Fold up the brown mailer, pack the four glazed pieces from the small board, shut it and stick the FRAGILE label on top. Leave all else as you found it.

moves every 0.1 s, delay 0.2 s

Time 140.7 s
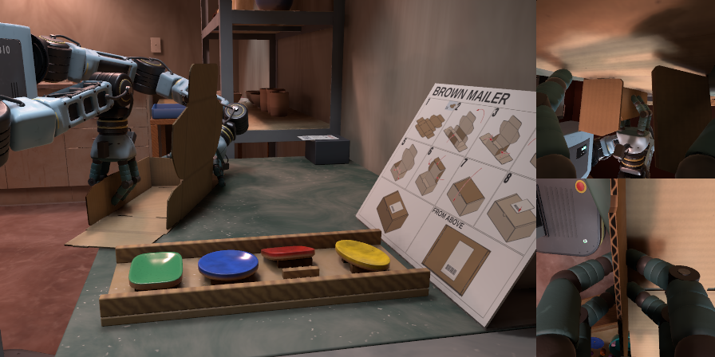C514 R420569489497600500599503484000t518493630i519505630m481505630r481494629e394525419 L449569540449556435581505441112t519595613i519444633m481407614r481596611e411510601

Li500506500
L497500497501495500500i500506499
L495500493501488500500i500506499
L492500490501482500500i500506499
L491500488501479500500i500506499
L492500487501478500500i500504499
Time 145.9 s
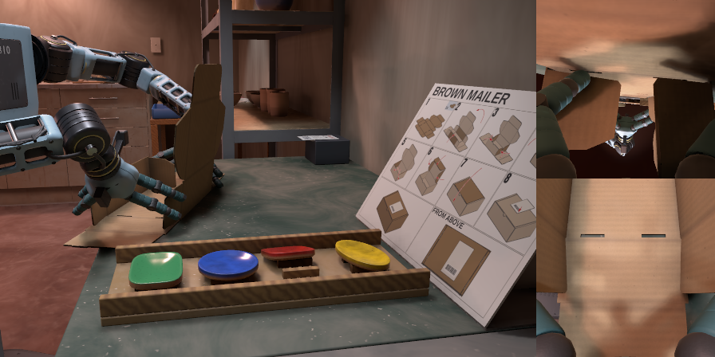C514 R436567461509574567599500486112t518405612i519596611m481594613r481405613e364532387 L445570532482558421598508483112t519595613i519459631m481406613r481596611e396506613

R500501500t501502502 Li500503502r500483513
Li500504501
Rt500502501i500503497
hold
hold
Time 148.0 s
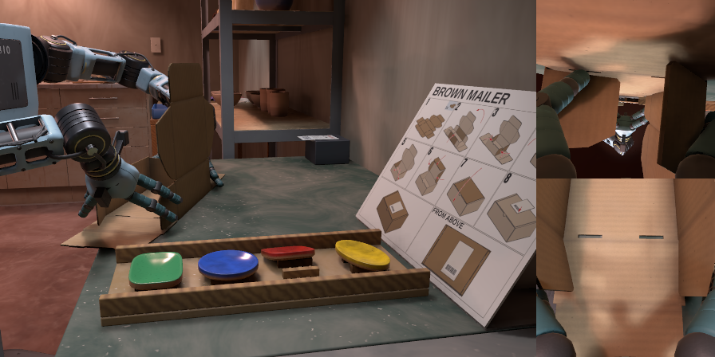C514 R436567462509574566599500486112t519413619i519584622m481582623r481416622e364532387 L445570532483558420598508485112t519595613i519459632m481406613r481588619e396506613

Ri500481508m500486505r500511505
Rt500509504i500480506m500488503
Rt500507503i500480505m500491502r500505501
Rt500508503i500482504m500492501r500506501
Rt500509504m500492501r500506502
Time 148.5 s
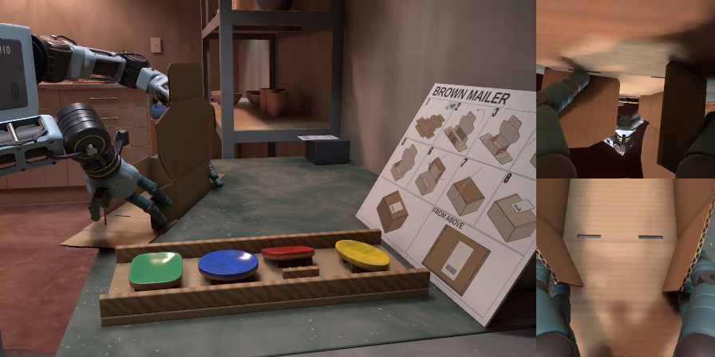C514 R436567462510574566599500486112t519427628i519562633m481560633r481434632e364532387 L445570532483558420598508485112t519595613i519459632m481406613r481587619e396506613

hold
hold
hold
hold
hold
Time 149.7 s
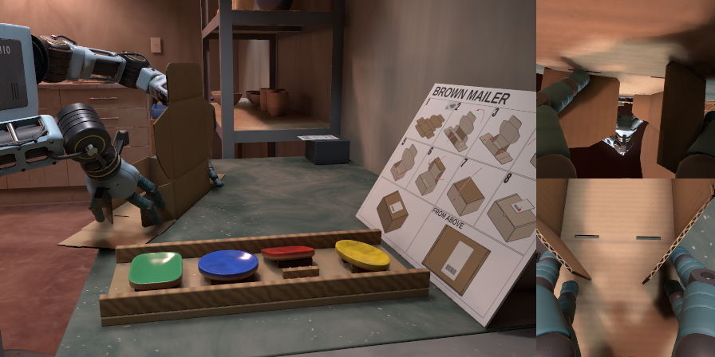C514 R436567462510574566599500486098t519435632i519549637m481549634r481441634e364532387 L445570532483558420598508484112t519595613i519459632m481406613r481587620e396506613

Rt500507500i500503498m500495499r500505500
Rt500502500i500498499m500494499r500508501
Rt500499500m500494499r500508501
Ri500498499m500494498r500507500
Rt500502499i500500499m500494498r500507500
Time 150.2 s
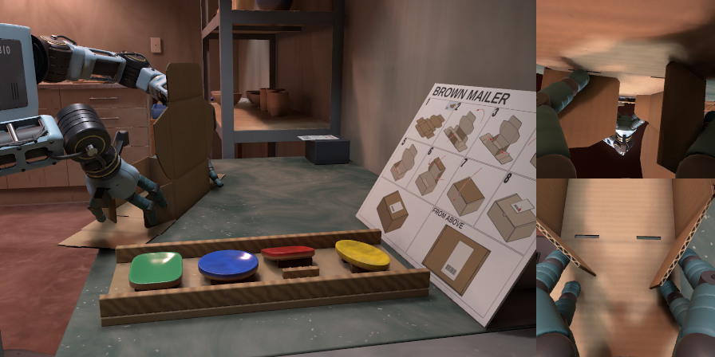C514 R436567462510574566599500486096t519441631i519554634m481543633r481445634e364532387 L445570532483558420598508484112t519595613i519459632m481406613r481587620e396506613

hold
Rm500496499r500507499
Ri500501499m500494499r500506499
Rm500493498r500506499
Rm500492498r500506498
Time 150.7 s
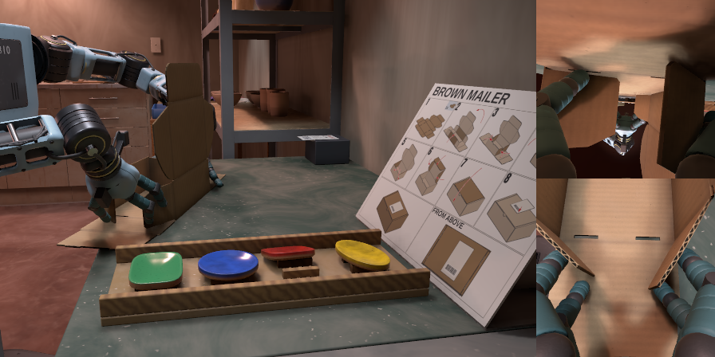C514 R436567462510574566599500486096t519441630i519553633m481536631r481454634e364532387 L445570532482558420598508484112t519595613i519459632m481406613r481587620e396506613

Rr500506498
Rm500496500r500506498
Rm500500502
Rt500512502i500493500m500503501
Rt500522501i500485501m500505500
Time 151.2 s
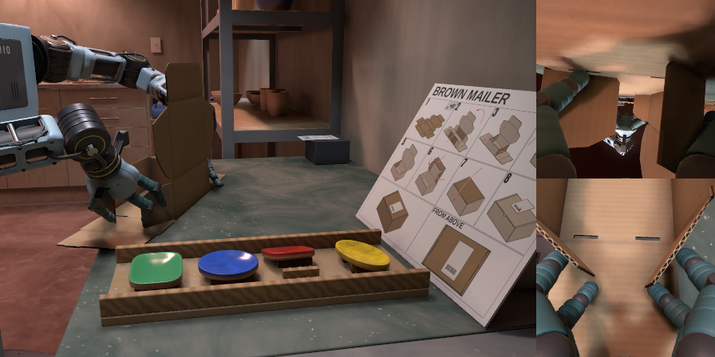C514 R436567462510574566599500486097t519441630i519554632m481530630r481464631e364532387 L445570532482558420598508484112t519595613i519459632m481406613r481587620e396506613

Rm500506498
Ri500484500m500504498
Rt500507500i500480500m500500499
Rt500508499i500481499m500498500
Rt500510498i500481498 Li500503499r500508493
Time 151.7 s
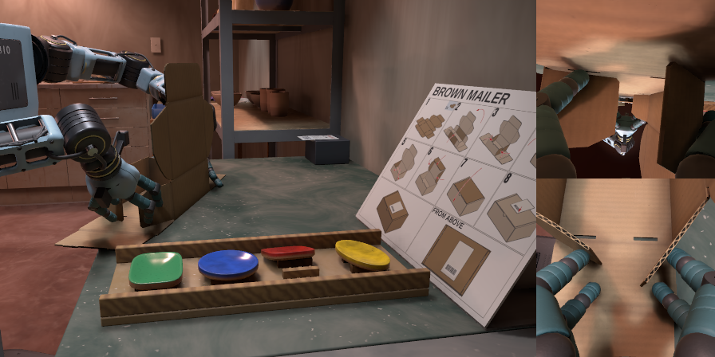C514 R436567461510574566599500486067t518461631i519544632m481536630r481466631e364532387 L445570532482558421598508484112t519595613i519458632m481406613r481586621e396506613

Li500503498
Li500503498r500507494
Ri500512498m500499500 Li500505498
Ri500512499 Li500506499
Ri500513499 Li500507501r500499500
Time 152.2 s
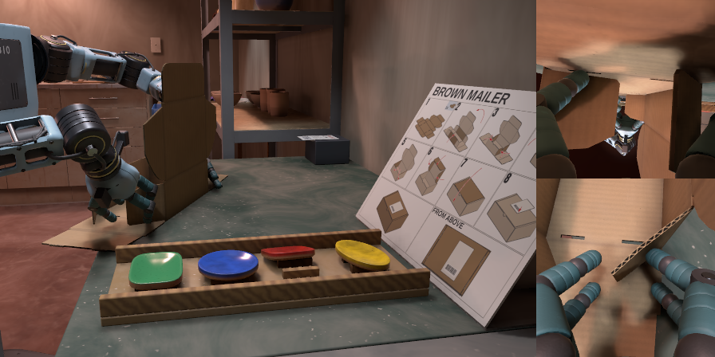C514 R436567461510574566599500486038t518471629i519525631m481534629r481466631e364532387 L445570531481558421598509483112t519595613i519459630m481405612r481591616e397506613

Ri500513499
Ri500509500
Ri500502501
Ri500493502
hold
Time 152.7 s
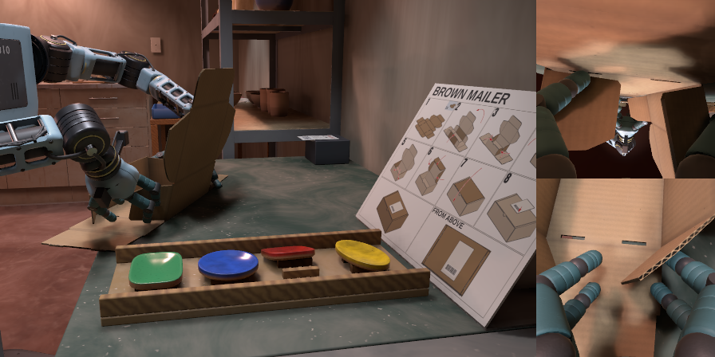C514 R436567461510574566599500486056t518471629i519544630m481533629r481466631e364532387 L445570531481558421598509483112t519595613i519460630m481405612r481590616e397506613

R499500501
R498499505499500500500
R497498509498500501500
R496497513497501501500 L500505499499499497500
R496496515496501501500
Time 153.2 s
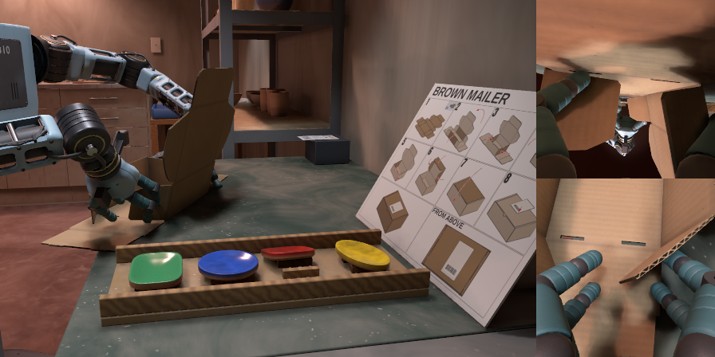C514 R436567462510574566599500486053t518471629i519541632m481533629r481466631e364532387 L445570531481558421598509483112t519595613i519460630m481405612r481590617e396506613

R498496522495501500500i500496500 L500505500499498498500
R501496530495500500500 Li500500502r500500501
R504497538 Li500500503r500496504
R505499541 L500505499499499497500i500502503r500494506
R503499540499500500500 Li500503503
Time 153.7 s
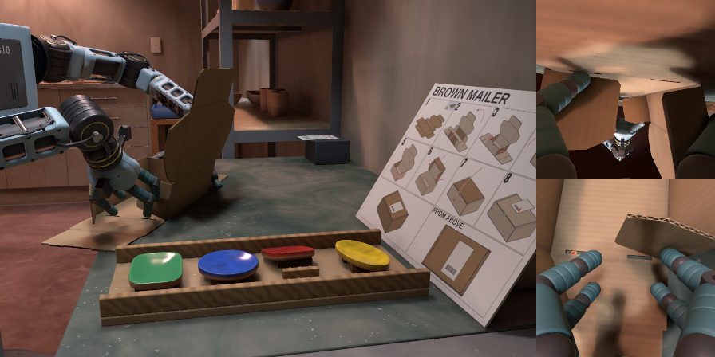C514 R435566468510578562599500484051t518471629i519538632m481533629r481466631e368532389 L445570532482557420598509484112t519595613i519460630m481405612r481590616e396506613

R498499537i500499500 L498505498
R490497528i500498501 Li500505502r500495504
R484497518500500500500i500497501
R485497509i500497501
R491499503
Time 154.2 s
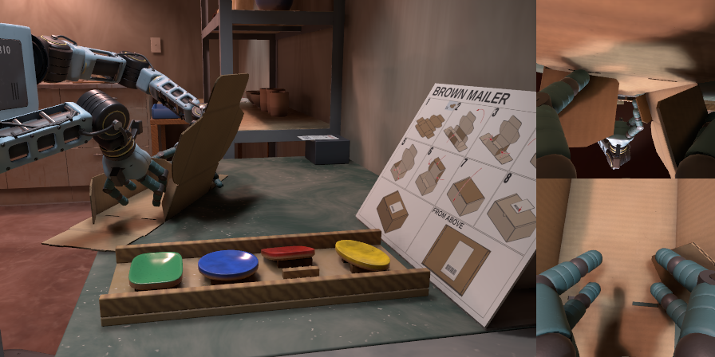C514 R435565483510579561599500485047t518472629i519535632m481533629r481466631e376534397 L445570532482557420598509484112t519595613i519459632m481405612r481588619e396506613

R503499499500500498500i500498500
R512499497499500495500i500499500
R519499496499500493500
R521499496499500492500
R522499496499500491500
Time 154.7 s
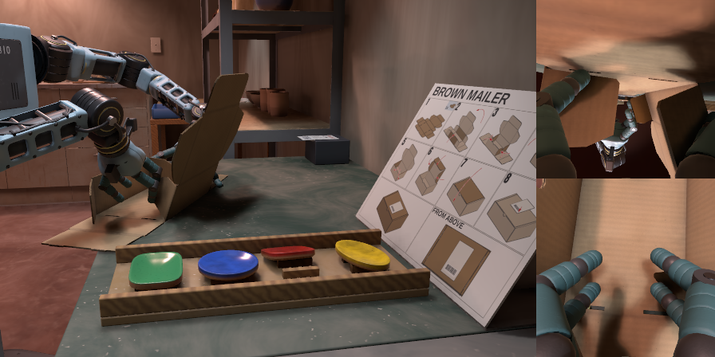C514 R433564485511579560599498485043t518472629i519530633m481533629r481466631e375534397 L445570532482557420598509484112t519595613i519459633m481405613r481588619e396506613

R521498496499500492500
R516499496499500494500
R508499496m500502501
R496501489501500503500m500504501
R485503479502500509500m500506502
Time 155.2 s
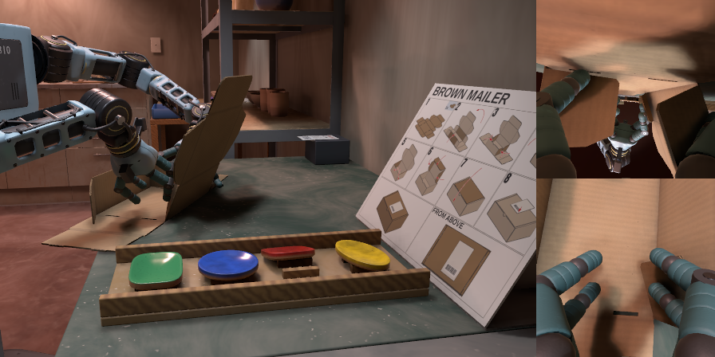C514 R441564484519578559598488485042t518472629i519530633m481531629r481466631e377533398 L445570532482557420598509485112t519595613i519459633m481405613r481588619e396506613

R480503467502500511500m500507501e483495480
R479502458502500511500m500507501e479492476
R481500450m500501500
R482499445501501504500m500497499
R476501444502504502500m500495499
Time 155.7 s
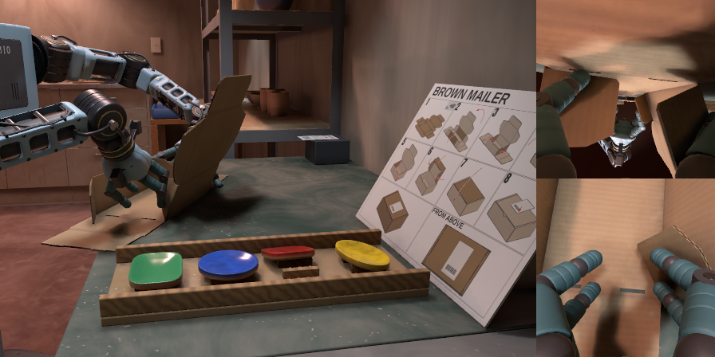C514 R437565476513579560599496485043t518472629i519530633m481537631r481466631e373532393 L445570532482557420598509484112t519595613i519459633m481405613r481588619e396506613

R468503445503508500500
R459505447505511499500m500498500
R454507450505513499500m500500501
R451507451506513499500
R451508452506514499500
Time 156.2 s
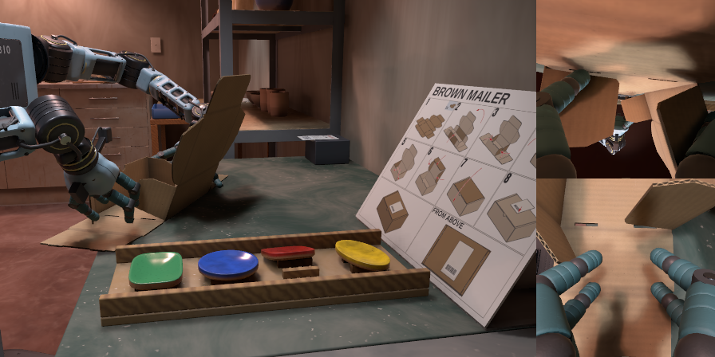C514 R428565455515577562597499477043t518472629i519531633m481534630r481466631e355528380 L445570532482557420598509484112t519595613i519459633m481405613r481588619e396506613

R450508453506514498500
R453508455506514498500
R466505467504510499500
R481503480
hold
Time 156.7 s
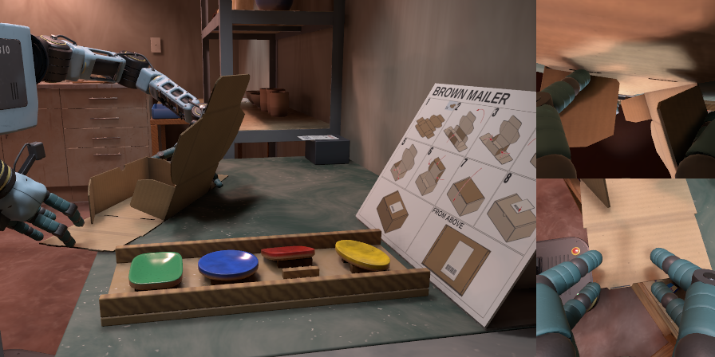C514 R409568436529571564591499460043t518472629i519531633m481534631r481466631e326508371 L445570532482557420598509484112t519595613i519459633m481405613r481588619e396506613

hold
hold
hold
R509486509495488497500t500503502i500491498m500494500r500506500
R518472518490476493500t500507502m500488500r500512500
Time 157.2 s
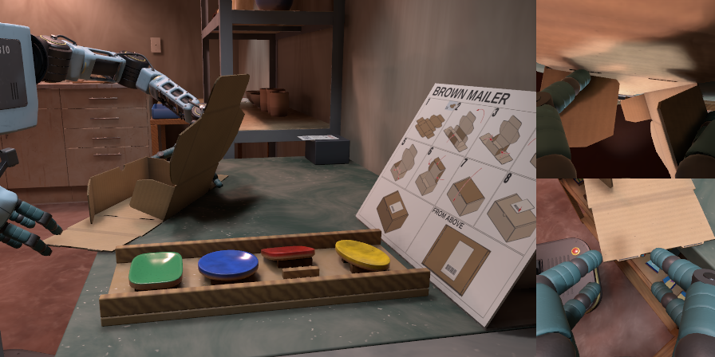C514 R405569431533570564589500455043t518472629i519531633m481534631r481466631e321500371 L445570532482557420598509484112t519595613i519460633m481405613r481588619e396506613

R526460524485466490500t500503502i500492499m500488500r500512500e540545501
R529456526483463489500t500504501m500495500r500505500
R529458527482461488500t500503500m500495500r500504500
R529462528482461488500t500506498i500492498m500492498r500507498
R529468529482461488500t500501500i500499500m500498500r500502500
